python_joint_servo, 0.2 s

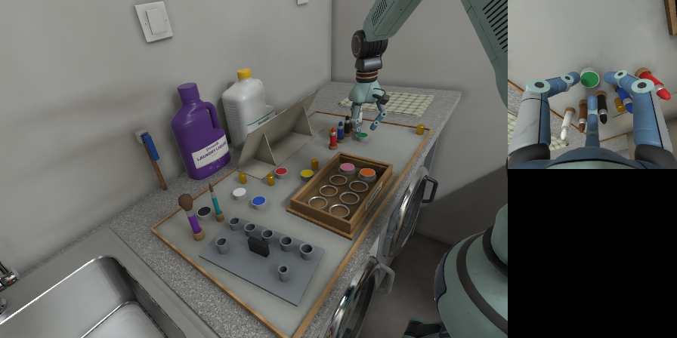R joints 39 30 97 5 49 -68, 393 -327 66, -1 1 -100, 91 42 -1, 42, tips 0 -29 146, 25 14 147, -25 15 146. Torso joints 296. Base. Camera 96 469 475, 61 -58 -55, -75 -65 -15
arm.servo_j([0.687, 0.521, 1.687, 0.096, 0.863, -1.182])
arm.gripper.move(0.042)
arm.move_thumb(0.000, -0.029, 0.146)
arm.move_index(0.025, 0.014, 0.147)
arm.move_middle(-0.025, 0.015, 0.146)
torso.move(0.296)
base.move(0.000, 0.000, 0.000)

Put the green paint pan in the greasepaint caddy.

arm.servo_j([0.690, 0.554, 1.671, 0.094, 0.839, -1.174])
arm.move_middle(-0.024, 0.014, 0.146)
